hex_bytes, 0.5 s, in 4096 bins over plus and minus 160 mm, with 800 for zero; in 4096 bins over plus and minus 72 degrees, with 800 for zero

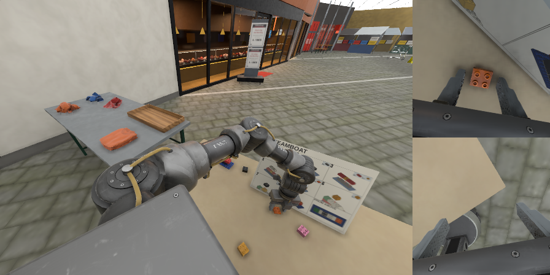R 584 530 -178, 0 100 0, 55 0 -83, 110. L 346 673 340, 0 100 0, 99 0 -11, 52. Base. Head 56 36. Camera 693, 0 59 81, 100 0 0

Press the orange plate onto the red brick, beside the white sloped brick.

80080080080080080000080480682D800800800CDA800800800800800
